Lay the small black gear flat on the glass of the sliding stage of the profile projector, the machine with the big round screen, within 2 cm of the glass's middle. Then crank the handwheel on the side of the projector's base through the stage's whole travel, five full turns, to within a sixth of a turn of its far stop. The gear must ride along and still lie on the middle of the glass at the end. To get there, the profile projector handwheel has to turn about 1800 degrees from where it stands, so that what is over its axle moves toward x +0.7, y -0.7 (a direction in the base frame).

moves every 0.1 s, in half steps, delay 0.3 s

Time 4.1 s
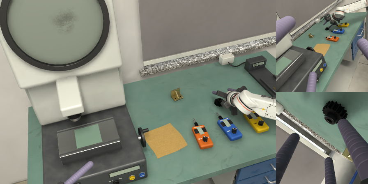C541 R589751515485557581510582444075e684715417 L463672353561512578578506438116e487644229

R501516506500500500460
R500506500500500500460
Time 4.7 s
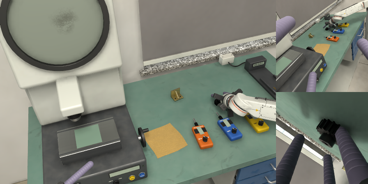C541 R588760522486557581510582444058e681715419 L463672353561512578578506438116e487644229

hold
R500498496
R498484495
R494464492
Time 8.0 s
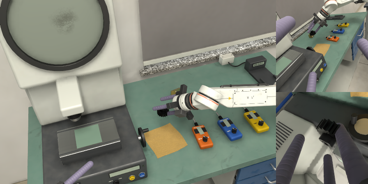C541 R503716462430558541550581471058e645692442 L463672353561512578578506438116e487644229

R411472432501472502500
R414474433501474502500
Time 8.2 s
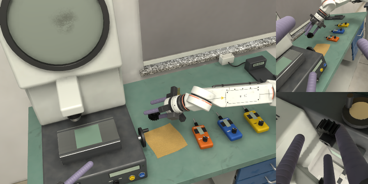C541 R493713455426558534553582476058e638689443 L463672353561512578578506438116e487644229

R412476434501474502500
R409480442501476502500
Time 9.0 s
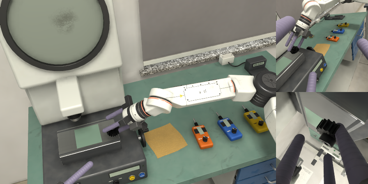C541 R451708432419558508558581494058e600678442 L463672353561512578578506438116e487644229

hold
hold
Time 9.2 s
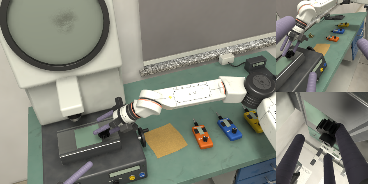C541 R445709432419558508558582495058e595678441 L463672353561512578578506438116e487644229

hold
hold
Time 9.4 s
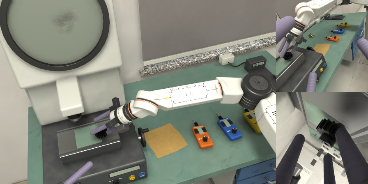C541 R444709433419558508557582495058e594678440 L463672353561512578578506438116e487644229

R479502503
R456506504e449514488
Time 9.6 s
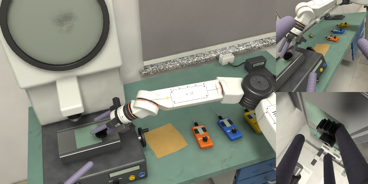C541 R444709433419558509557582495058e594678440 L463672353561512578578506438116e487644229

R445512505e443514484
R449514503e446512482
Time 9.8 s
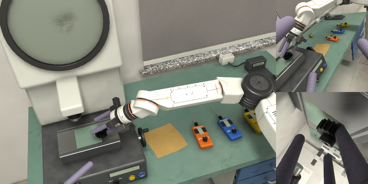C541 R442710433419558508557582495058e592678440 L463672353561512578578506438116e487644229

R462512504501500502500
R477508502501500502513
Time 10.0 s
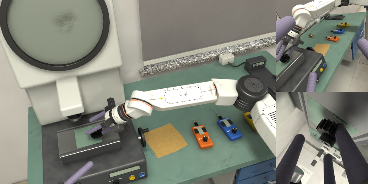C541 R436711434419558508558581494058e586680438 L463672353561512578578506438116e487644229

R491504500
hold
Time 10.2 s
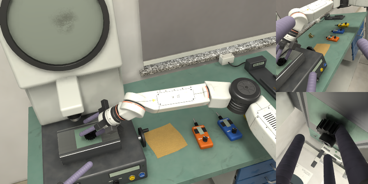C541 R431713434419558508558582495058e581681437 L463672353561512578578506438116e487644229

R502502499
hold
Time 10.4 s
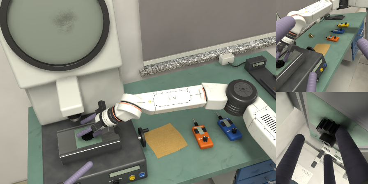C541 R429714435419557508557582495071e580681436 L463672353561512578578506438116e487644229

R502500499
hold
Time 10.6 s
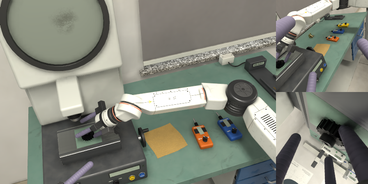C541 R429714435419557508557582495071e580681436 L463672352561512578578506438116e487644229

hold
hold
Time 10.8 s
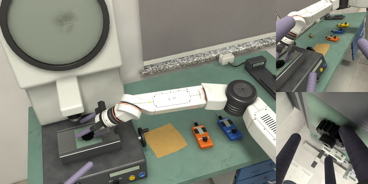C541 R429714435419557508557582495071e580681436 L463672353561512578578506438116e487644229

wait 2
R504498500
hold
R504498498
hold
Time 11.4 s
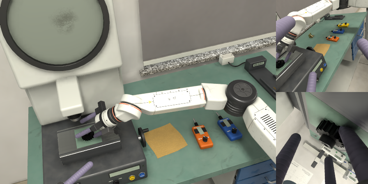C541 R429714435419557508557582495071e580681436 L463672353561512578578506438116e487644229

hold
R523492497
R544486496
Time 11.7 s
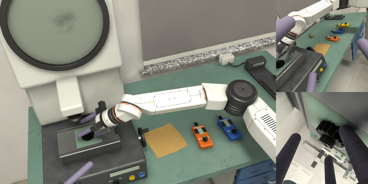C541 R430714435419557508557582495071e580681436 L463672353561512578578506438116e487644229

R556480497500498509500
R557482496499498518500
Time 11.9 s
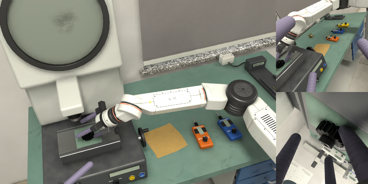C541 R431714434419557508557582495071e582681437 L463672353561512578578506438116e487644229

R557488501497498523500
R556490504494498527500
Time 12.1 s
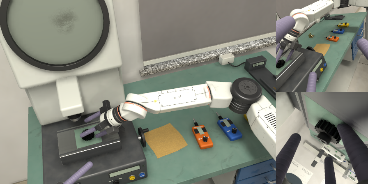C541 R437712434417555508555583495071e588681439 L463672352561512578578506438116e487644229

R561492510494498531500
R566492515495496533500
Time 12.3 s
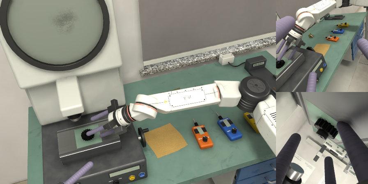C541 R443711434412548507547588494071e597684443 L463672352561512578578506438116e487644229

R570494519497492532500
R571494521499490533484
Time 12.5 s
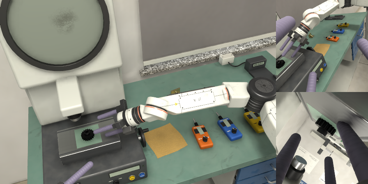C541 R450710435407537506537593493071e607689445 L463672353561512578578506438116e487644229

R570496519503486531500
R570498519507484530500
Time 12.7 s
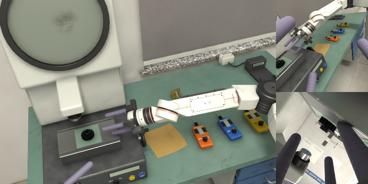C541 R458709438403526503525596492071e617694446 L463672353561512578578506438116e487644229

R573498522508482527500
R576504523510480522500
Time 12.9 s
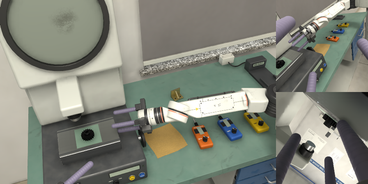C541 R466709440401514499514599494071e627699446 L463672353561512578578506438116e487644229

R577512525508480514500
R579528524507480506500
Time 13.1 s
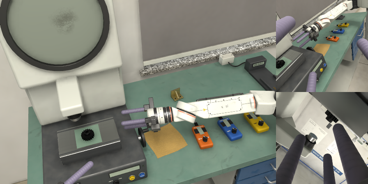C541 R474709443400504493504600497055e636701445 L463672353561512578578506438116e487644229

R575544526507480495500
R567560527505480487500
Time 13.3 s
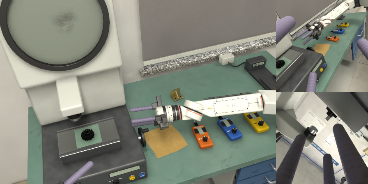C541 R482710446401498485498600501055e643699443 L463672353561512578578506438116e487644229

R554566524504482479500
R544568520504486474500
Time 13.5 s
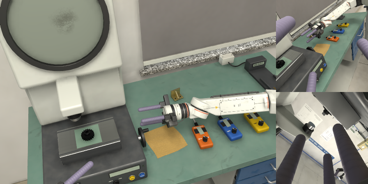C541 R491715448402500478499600503055e648700441 L463672353561512578578506438116e487644229

R530558513503488477500
R519540509503492481500
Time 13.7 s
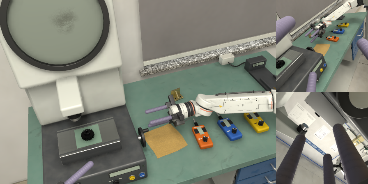C541 R497723451405507471506600505055e651700440 L463672353561512578578506438116e487644229

R510520502501496488500
R504504498
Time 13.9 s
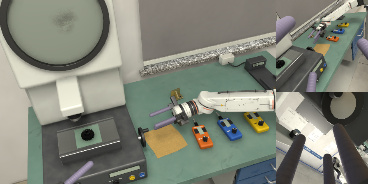C541 R501730453407516467515599506055e651700440 L463672353561512578578506438116e487644229

R501500497
hold
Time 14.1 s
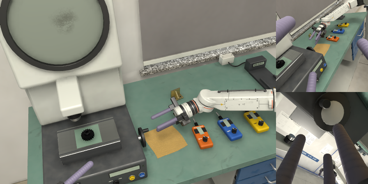C541 R502733454408521466519598507055e651700440 L463672353561512578578506438116e487644229

hold
R501496497
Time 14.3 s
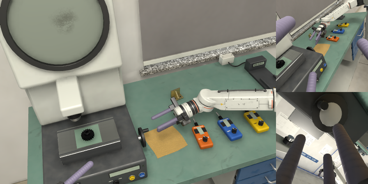C541 R502733454409521465520598507055e651700440 L463672353561512578578506438116e487644229

R499498498
R493512505
R486528513
R479538518
R472542517e452504515 Le496502506
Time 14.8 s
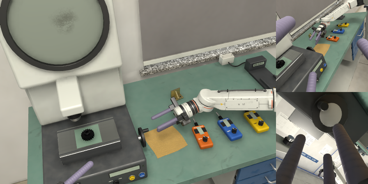C541 R502734454408521465520598507055e649700441 L463672353561512578578506438116e487644229

R465536511
R465526500
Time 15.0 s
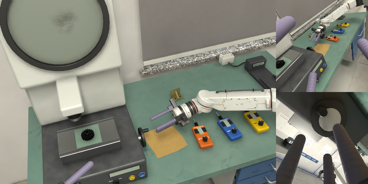C541 R500738456409521465520598507055e645699442 L463672353561512578578506438116e487644229

R469510494
R477504493502500499460
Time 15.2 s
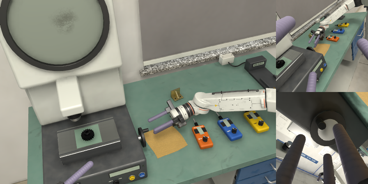C541 R496743458409521465520598507055e640700444 L463672353561512578578506438116e487644229

R484498494502500499460
R494498496500500500460
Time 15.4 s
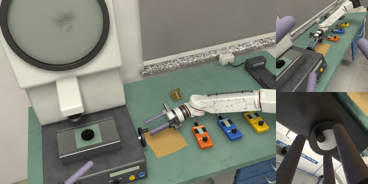C541 R492745458409521465520598507055e636700444 L463672353561512578578506438116e487644229

R499496498501500502462
hold
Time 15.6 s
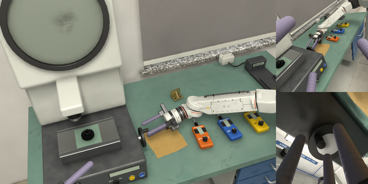C541 R490746458409521465520598507055e635700445 L463672353561512578578506438116e487644229

hold
R501500497
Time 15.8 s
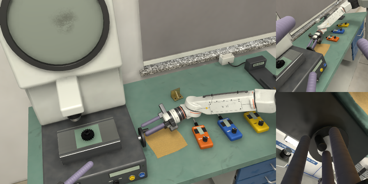C541 R489746458409521465520598507018e634700445 L463672353561512578578506438116e487644229

R502514495499502498493
R503530488499502498504
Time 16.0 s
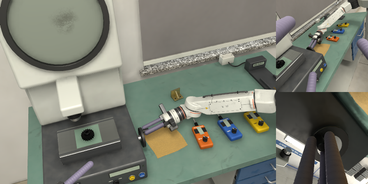C541 R489746458409520465519598508018e634700445 L463672353561512578578506438116e487644229

R509540470501500497504
R513536455
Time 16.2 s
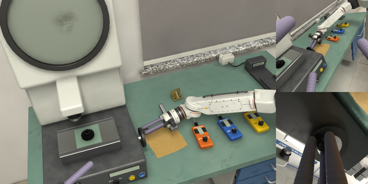C541 R489746458408520465518598507018e634701445 L463672353561512578578506438116e487644229

R516516443502498499500
R518496437
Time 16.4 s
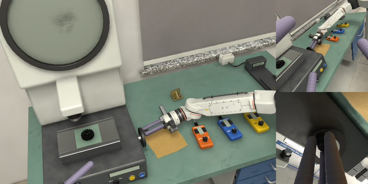C541 R490750457408520466519598507017e635702445 L463672353561512578578506438116e487644229

R516472443
R513452455
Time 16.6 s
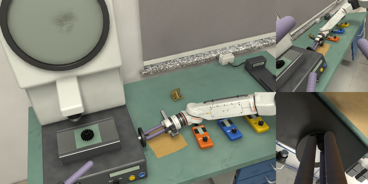C541 R491753452408520466519598507017e637702444 L463672353561512578578506438116e487644229

R505440476
R499438498
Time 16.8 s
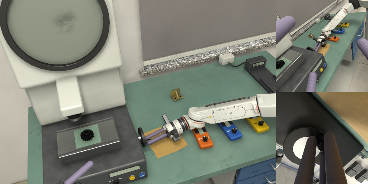C541 R493752446408521466519598507017e641702443 L463672353561512578578506438116e487644229

R493446523
R487458541
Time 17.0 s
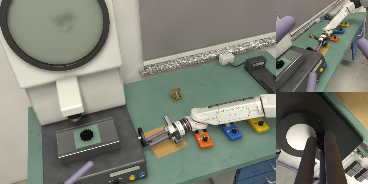C541 R494747443408521466519598507017e644701443 L463672353561512578578506438116e487644229

R484480553
R481504556
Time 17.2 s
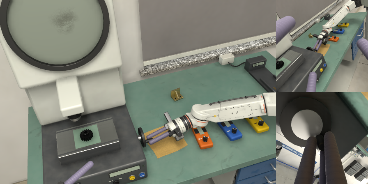C541 R494741444409521465520598507017e644700443 L463672353561512578578506438116e487644229

R484530549
R489548533
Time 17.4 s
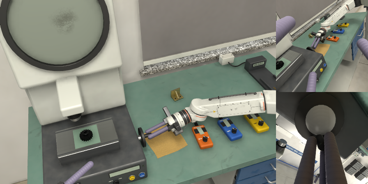C541 R492738448409521465519598507017e641699443 L464672353561512578578506438116e487644229

R496560511
R502564490
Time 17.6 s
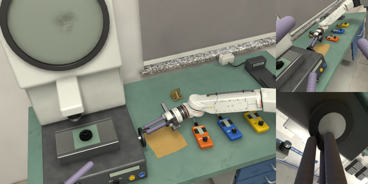C541 R491739454409520465519598507017e637699444 L464672353561512578578506438116e487644229

R508556464
R514536448
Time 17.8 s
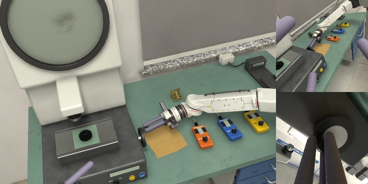C541 R490744458408519465518598507017e635700445 L463672353561512578578506438116e487644229

R516512438
R516488438
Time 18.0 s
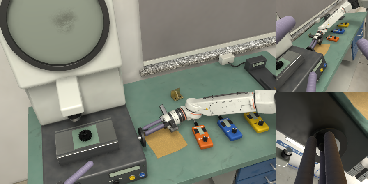C541 R490750457408520466519598507017e635702445 L463672353561512578578506438116e487644229

R515464445
R509448461
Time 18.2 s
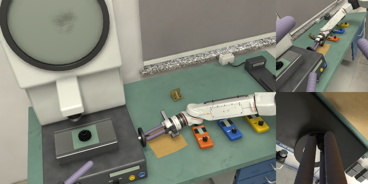C541 R491754451408520466519598507017e638702444 L463672353561512578578506438116e487644229

R502438486
R497440508
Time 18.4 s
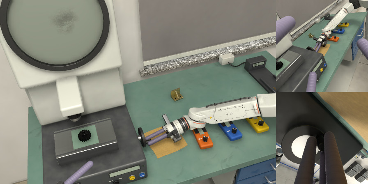C541 R493752445408521466520598507017e641701443 L463672353561512578578506438116e487644229

R489452529
R484466544
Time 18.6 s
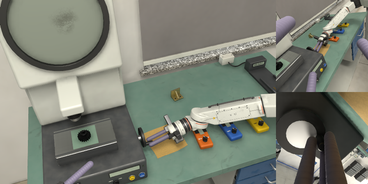C541 R494746443408521466519598507017e644700443 L464672353561512578578506438116e487644229

R482488554
R483512556e459504511
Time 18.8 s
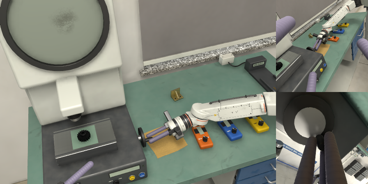C541 R493740444409521465519598507017e643699443 L463672353561512578578506438116e487644229

R486536543e463512510
R492550527
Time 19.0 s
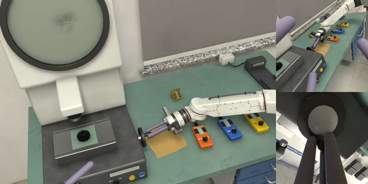C541 R492737449409521465519598507017e640698444 L464672353561512578578506438116e487644229

R497550508
R502542495
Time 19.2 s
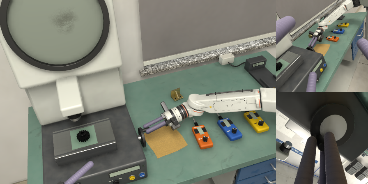C541 R490739455409520465519598507017e636699444 L463672353561512578578506438116e487644229

R502526490
hold
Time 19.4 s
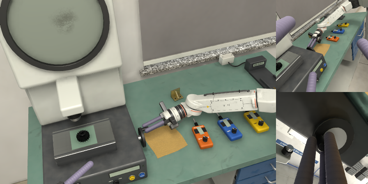C541 R490744458408519466518598507017e635701445 L463672353561512578578506438116e487644229

hold
R501506493
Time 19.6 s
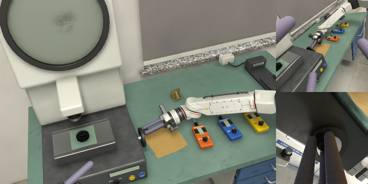C541 R490748458408520466518598507017e634701445 L463672353561512578578506438116e487644229

R502516486
R507528475
